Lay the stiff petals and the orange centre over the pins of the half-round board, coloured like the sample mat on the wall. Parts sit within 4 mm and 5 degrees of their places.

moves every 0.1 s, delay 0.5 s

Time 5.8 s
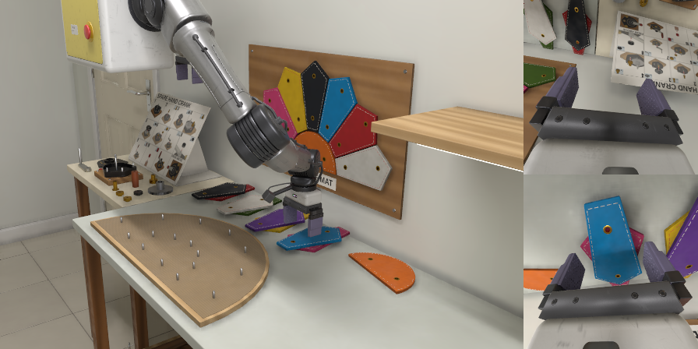C518 R527650586500600500445500583094e498569519 L440569711500600500441500581094e370527752

hold
R500503500
R500507500
R500513500
R500516500
R500514500
R500509500
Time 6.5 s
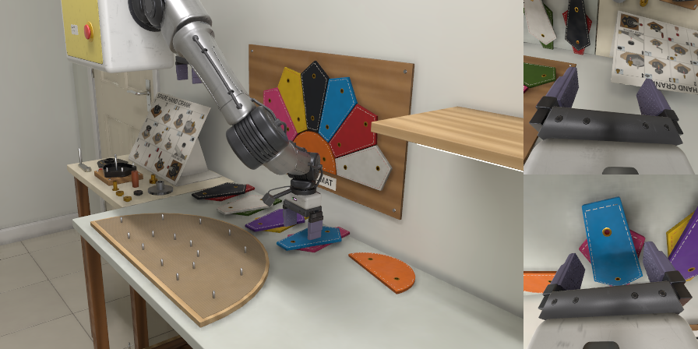C518 R527651586500600500445500583094e498570519 L440569711500600500441500581094e370527752

R500504500
hold
hold
R500500500500500499478
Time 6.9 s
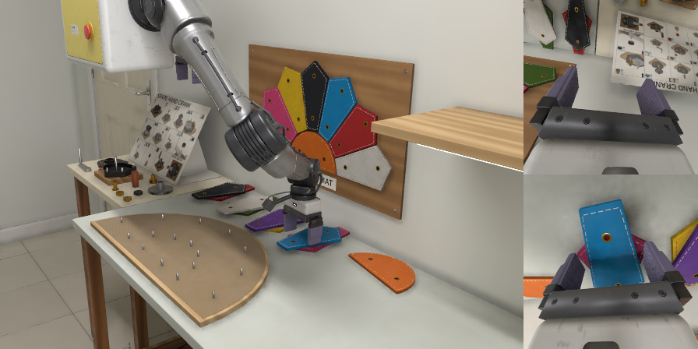C518 R527656586500600500445500583094e497572521 L440569711500600500441500581094e370527752

hold
R500500500500500500500
hold
hold
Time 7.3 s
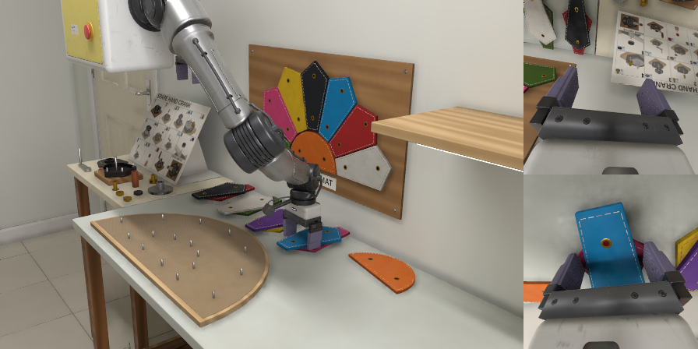C518 R527658586500600500445500583094e496573522 L440569711500600500441500581094e370527752

hold
hold
hold
R500497500
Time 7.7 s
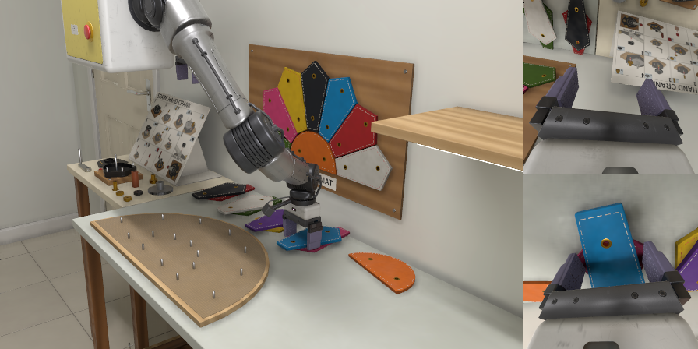C518 R527658586500600500445500583085e496573522 L440569711500600500441500581094e370527752

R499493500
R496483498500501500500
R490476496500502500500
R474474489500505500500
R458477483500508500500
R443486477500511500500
